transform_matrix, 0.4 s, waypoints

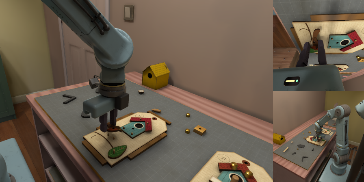R 369 -140 61, -1 0 -100, 98 18 -1, 23. Base. Camera 132 -457 332, 65 64 -40, 72 -69 7
matrix: -0.181 0.983 -0.015 0.369 0.983 0.181 -0.001 -0.140 0.002 -0.015 -1.000 0.061; gripper: 0.023
base: 0.000 0.000 0.000

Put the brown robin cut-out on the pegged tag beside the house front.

matrix: -0.096 0.995 -0.010 0.369 0.995 0.096 -0.001 -0.145 0.000 -0.010 -1.000 0.044; gripper: 0.000
